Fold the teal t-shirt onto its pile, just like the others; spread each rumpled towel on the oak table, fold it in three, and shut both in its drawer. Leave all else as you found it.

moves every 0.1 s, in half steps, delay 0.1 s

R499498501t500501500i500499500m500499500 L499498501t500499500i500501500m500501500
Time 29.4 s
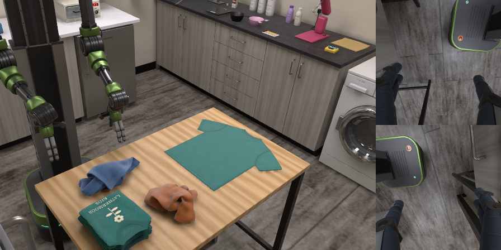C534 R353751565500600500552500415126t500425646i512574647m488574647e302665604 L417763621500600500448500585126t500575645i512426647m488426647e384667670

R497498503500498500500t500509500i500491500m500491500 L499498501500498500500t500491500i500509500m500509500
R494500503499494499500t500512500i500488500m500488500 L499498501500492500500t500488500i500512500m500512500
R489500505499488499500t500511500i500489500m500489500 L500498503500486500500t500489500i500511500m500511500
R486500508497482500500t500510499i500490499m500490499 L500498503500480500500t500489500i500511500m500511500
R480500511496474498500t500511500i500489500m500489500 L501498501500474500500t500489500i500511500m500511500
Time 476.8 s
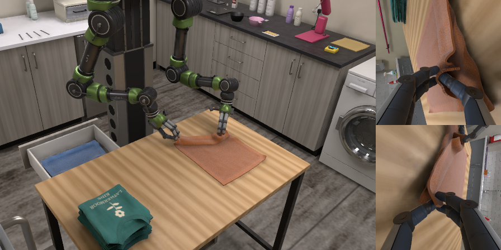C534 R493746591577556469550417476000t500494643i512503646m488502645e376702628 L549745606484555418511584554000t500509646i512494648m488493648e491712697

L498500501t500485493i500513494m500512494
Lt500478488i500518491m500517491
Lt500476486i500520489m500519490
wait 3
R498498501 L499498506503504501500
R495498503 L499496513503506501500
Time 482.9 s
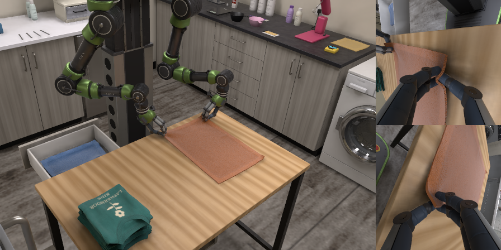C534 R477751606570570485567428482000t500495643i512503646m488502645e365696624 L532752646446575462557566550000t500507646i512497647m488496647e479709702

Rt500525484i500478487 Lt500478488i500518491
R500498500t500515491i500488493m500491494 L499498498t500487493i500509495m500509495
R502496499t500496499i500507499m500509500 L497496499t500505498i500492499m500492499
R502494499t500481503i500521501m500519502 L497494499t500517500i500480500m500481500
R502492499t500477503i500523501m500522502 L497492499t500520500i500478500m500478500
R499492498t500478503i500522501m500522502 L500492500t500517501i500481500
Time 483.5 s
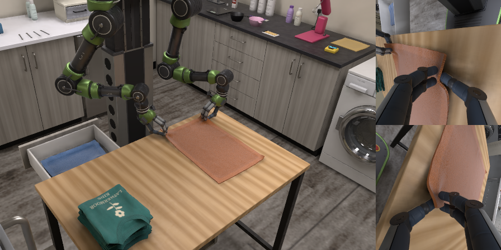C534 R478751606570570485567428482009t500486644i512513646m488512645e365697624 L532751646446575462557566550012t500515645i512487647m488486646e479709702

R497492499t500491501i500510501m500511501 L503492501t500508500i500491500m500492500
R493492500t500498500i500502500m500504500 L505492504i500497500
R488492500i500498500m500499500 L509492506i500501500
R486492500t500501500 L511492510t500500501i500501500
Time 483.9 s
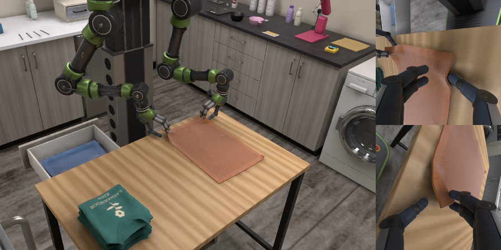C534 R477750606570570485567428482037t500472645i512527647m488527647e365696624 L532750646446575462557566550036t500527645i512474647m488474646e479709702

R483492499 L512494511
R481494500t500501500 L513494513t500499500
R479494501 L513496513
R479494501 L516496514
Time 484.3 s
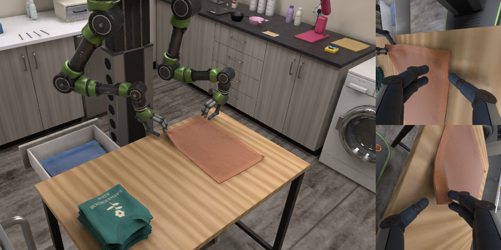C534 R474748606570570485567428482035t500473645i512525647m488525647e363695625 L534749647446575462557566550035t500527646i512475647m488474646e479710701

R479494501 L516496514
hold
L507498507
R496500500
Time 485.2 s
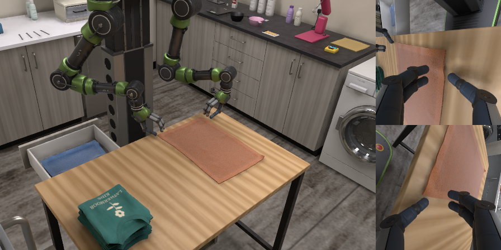C534 R471748606570569485567428482035t500473645i512525647m488525647e359692627 L536748650446575462557566550034t500526645i512475647m488474646e480710699

R506492498494490499500 L498492497496508491500
R509484496489482498500 L495484496496514486500
R512480492486474497500 L494480494495520482500
R513476491482468497500 L493478493495524477500
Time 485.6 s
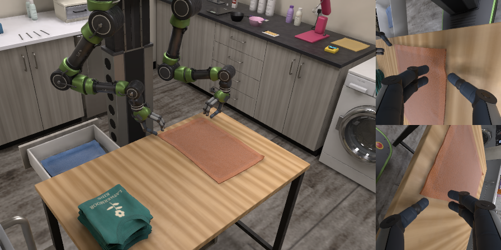C534 R472746605572568487568427489035t500473645i512525647m488525647e360692627 L536747649448577463563563545034t500526645i512475647m488474646e479710700

R515476490479464497500 L493476493494526475500
R516476492477460498500 L493476493493528474500
R516478492477458498500 L493478493493530474500
R515480493476458499500 L492480491494530475500
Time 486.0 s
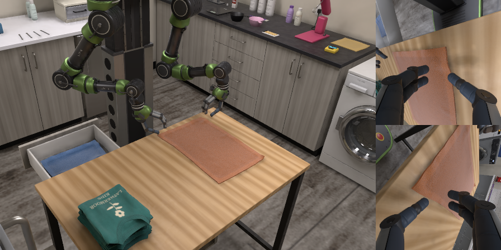C534 R475743604575566494567426510035t500473645i512525647m488525647e361693630 L535743648454583468576555534034t500526645i512475647m488474646e477709703

R515480493477458501500 L490480492495530477500
R515482493475458502500 L490482492495530477500
R515484493476458503500 L491484494495528477500
R514488496474456505500 L491488494496528479500
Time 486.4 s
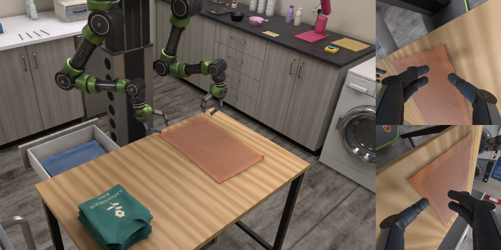C534 R477740603575566503561429535035t500473645i512525647m488525647e363694632 L534741647461588473587545518034t500526645i512475647m488474646e475707708

R512490497475456506500 L491490494497528481500
R511492498475456506500 L491492494498528482500
R511492498475458506500 L492494495498528482500
R509494499475456506500 L492496495498528482500
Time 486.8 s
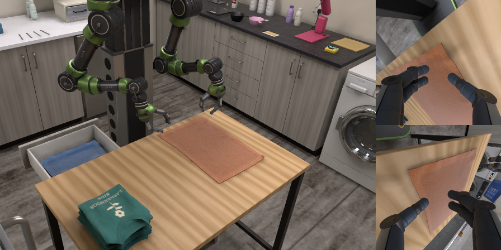C534 R479738603571570512552437558035t500473645i512525647m488525647e366696632 L533739646466591477593535504034t500526645i512475647m488474646e473706712

R510496501475456509500 L492496495498526482500
R508498502475456509500 L492498495499526484500
R508498502476456511500 L492498495499526484500
R507500503476456511500 L492500495502526484500
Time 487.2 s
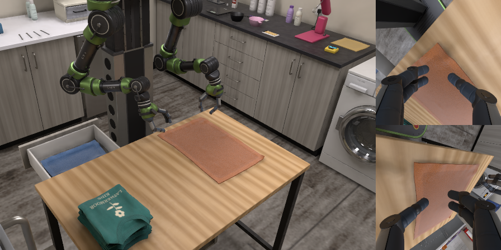C534 R480738603564575519538448576035t500473645i512525647m488525647e369698630 L532739645472594481596526490034t500526645i512475647m488474646e473704717

R508502502477456512500 L491502497502526484500
R507504503477458512500 L491504497500526486500
R507506503475458513500 L492506498501524487500
R508506505475458513500 L492506498501524487500
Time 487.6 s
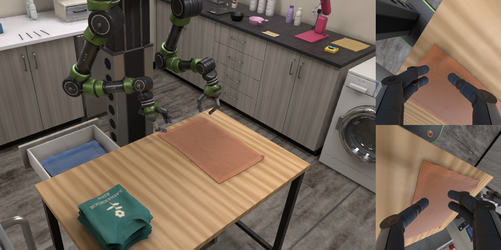C534 R481738604554581523521461589035t500473645i512525647m488525647e372700628 L530739645478596485595518476034t500526645i512475647m488474646e473703721

R508506505475456513500 L492508498503524486500
R506508506478456514500 L492510498501524487500
R506510506478456514500 L492510498502524489500
R506512506476458515500 L492510498502524489500
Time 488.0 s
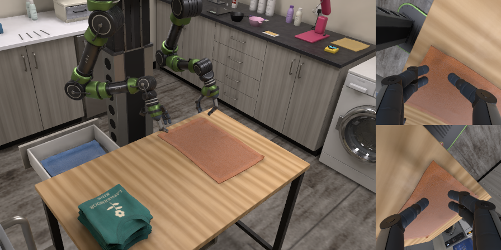C534 R482739604542588523501474597035t500473645i512525647m488525647e375702624 L529740644483598489592512464034t500526645i512475647m488474646e474702725

R506512506476458515500 L492510498504524488500
R506512506476458515500 L492512498504522488500
R504512507478458517500 L492514498502522489500
R503514508478458517500 L493514500502522489500
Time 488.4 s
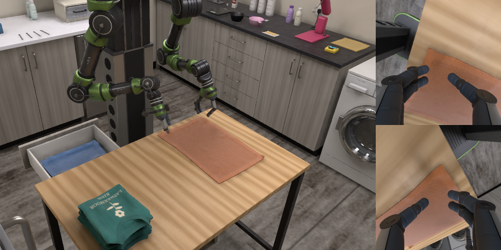C534 R482742605529594520480486597035t500473645i512525647m488525647e379704621 L528742644488599493588507452034t500526645i512475647m488474646e476701729

R503516508478460517500 L493514500502522489500
R503516508479460519500 L491514501503522491500
R503516508480460517500 L491516501503522491500
R503516508480460517500 L493516500503522491500
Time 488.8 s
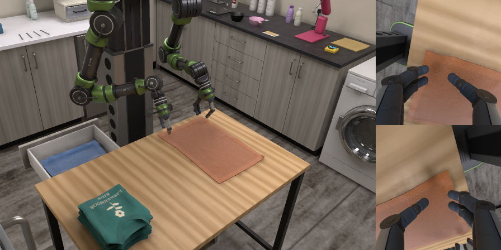C534 R482744606516598513460494591035t500473645i512525647m488525647e382706617 L527745644493600496581503442034t500526645i512475647m488474646e477699732

R503516508480462517500 L493516500503520491500
R503516508481466515500 L493514500503518491500
R503514508484470512500 L493512500503514493500
R500512507488476510500 L496510500501512494500
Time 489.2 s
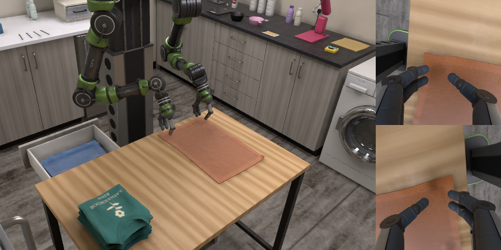C534 R483747607505600505442499582035t500473645i512525647m488525647e385707615 L526747644498600499575501434034t500526645i512475647m488474646e479698735

R499510506491482508500 L496508500502510496500
hold
hold
R500500500498498501500
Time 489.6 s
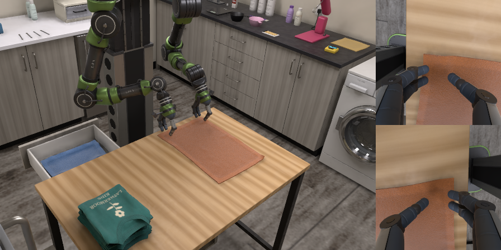C534 R483748608500600500435500576035t500473645i512525647m488525647e386707613 L526748644500600500571500430034t500526645i512475647m488474646e480698736

hold
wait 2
R500506500 L500504500
R500514500 L500514500
R500524500 L500524500
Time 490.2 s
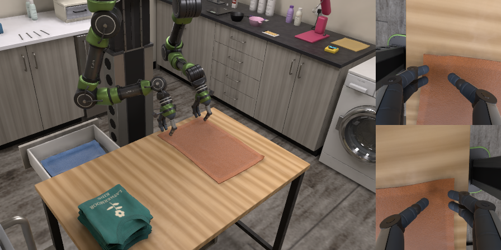C534 R483748608500600499435500576035t500473645i512525647m488525647e387707613 L526748644500600500571500430034t500526645i512475647m488474646e480698736

R498528501 L500528500
R498526501 L500528500
R498524501 L500524500
R500518500 L500520500
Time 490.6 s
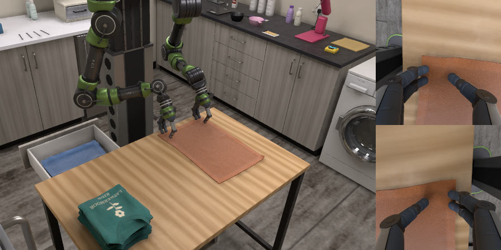C534 R483752608500600500435500576035t500473645i512525647m488525647e386707613 L526752644500600500571500430034t500526645i512475647m488474646e480698736

R500514500
R500512500 Lm500501500
R500508500 L500508500
R502506499t500501500 L500506500t500498500i500501500
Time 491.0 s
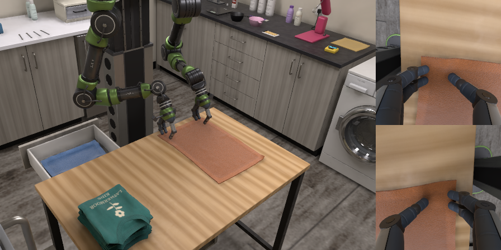C534 R482754608500600499435501576034t500473645i512525646m488525646e386707613 L526753644500600500571500430035t500527645i512475646m488475646e480698736

R502504499 Lt500494499i500504500m500503500
Ri500500501 Lt500491498i500506499m500506499
Ri500500501
Ri500500501 Lt500495499
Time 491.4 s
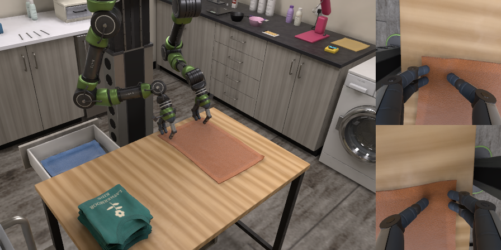C534 R483753608500600500435500576034t500473645i512525646m488525646e386707613 L526753644500600500571500430029t500523644i512476646m488476646e480698736

Rm500500501 Lt500499500m500502500
Rt500501500 Lt500501501i500501501m500501501
Lt500502501m500500501
Li500500501
Rt500505500i500495500m500495500 L502504499t500497500i500504500m500503500
R502504496 L503504498t500489497i500509498m500509498
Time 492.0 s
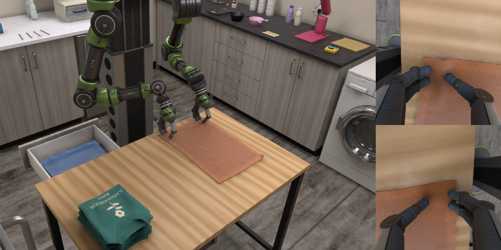C534 R483753608500600500434500576034t500474645i512525647m488525647e386707613 L525753644500600500571500430023t500520644i512479646m488479646e480698736

R504504495i500495500m500495500 L505506497t500482492i500515495m500515495
R506504491t500505500i500494500m500495500 L505506497t500483492i500515495m500515495
R506504491t500505500i500495500m500495500 L504504495t500488495i500512496m500512496
R506504491i500495500m500495500 L504502495i500510497m500508498
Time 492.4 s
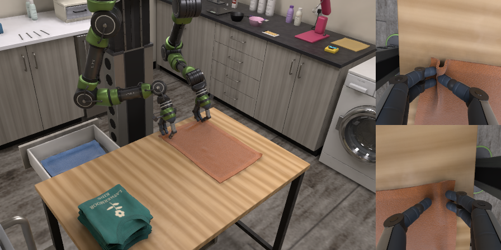C534 R483753607500600500434500576023t500480645i512520647m488521647e386707614 L526754644500600500571500430001t500508639i512489643m488490642e480698735

R505504492t500505500i500494500m500495500 L504502495
R505504492t500505500m500495500 L506504494t500491497i500510497m500508498
R506504491i500495500m500495500 L506506494
R506506491t500505500i500494500m500495500 L506506494t500490496i500511496m500509497
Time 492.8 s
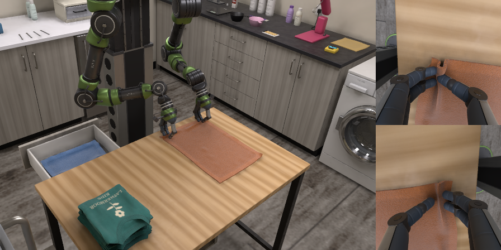C534 R484753606500600500435500576013t500485645i512515647m488516647e387708614 L527754643500600500571500430000t500507640i512489644m488490643e480699735

R506504491t500505500m500495500 L506504494
Rt500505500i500494500m500495500 Lm500510497
R504506495t500505500i500494500m500495500
Rt500505500i500493500m500495500
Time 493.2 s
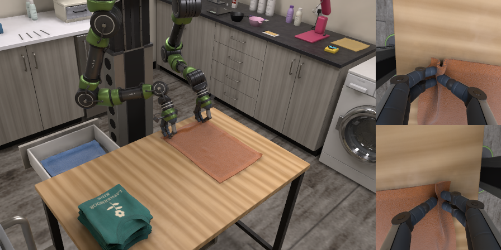C534 R485753605500600500435500576005t500490646i512512647m488512647e388708615 L527754643500600500571500430000t500507641i512489644m488490644e480699734

R501506497t500506500i500498499m500494500 L502506499t500490496i500512496
Rt500502499m500493499 Lm500510496
R501506497m500492499
Rt500514493i500487495m500489495 Lt500489495i500513495
Rt500525486i500478490m500481490 Lm500511496
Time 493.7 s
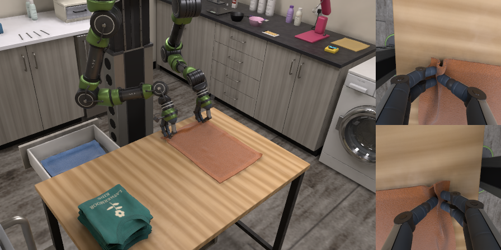C534 R485753605500600500435500576003t500490646i512512647m488510648e388708615 L527754643500600500571500430000t500507641i512489645m488490644e480699733

Rt500534478i500471485m500475485
Rt500532479
Ri500473486
L502506499
R501502497501500502500 L502502499
R502498496 L503498498
R504492495502500503500 L504490495501500502500
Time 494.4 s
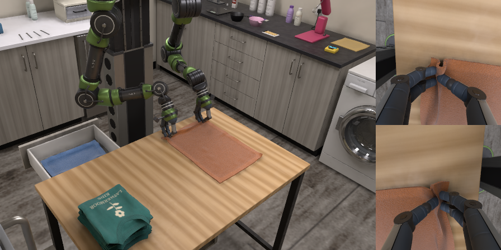C534 R485753605500600500434500576000t500493645i512509647m488509647e388708615 L527754643500600500571500430000t500507641i512489645m488490644e480699733

R506486494504500502500 L506482494502498503500
R506478491505500504500 L506474491505498504500
R506470491506500506500 L506468491506498506500i500513495
R508466490506500506500 L508464490506498506500t500488495
